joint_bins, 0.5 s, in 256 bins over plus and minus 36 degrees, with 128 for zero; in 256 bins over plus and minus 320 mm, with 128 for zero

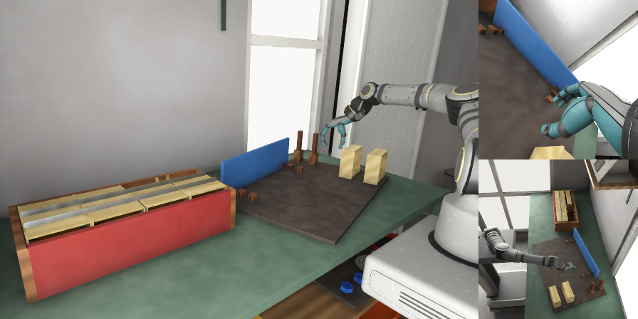R joints 69 69 72 60 -42 54 -35, 579 -275 148, 1 0 -100, 97 26 1, 44, tips 13 10 105, 21 67 105, 6 68 105. Torso joints 584. Base. Camera -64 682 428, 74 -60 -30, -63 -78 2

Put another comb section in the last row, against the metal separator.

128 128 128 128 128 128 128 140 128 128 128 128 128 128 128 128 128 128 126 88 128
